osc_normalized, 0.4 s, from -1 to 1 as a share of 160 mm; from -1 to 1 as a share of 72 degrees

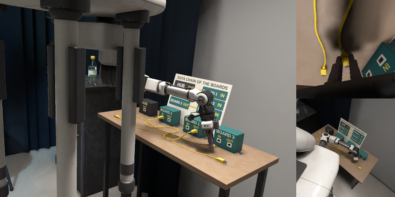R 567 -330 39, 4 -26 -96, 99 13 0, 16. Camera -561 -591 499, 85 47 -23, 49 -87 7

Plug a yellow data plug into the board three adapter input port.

[0.050, 0.011, 0.028, -0.001, 0.001, 0.226, 1.00]
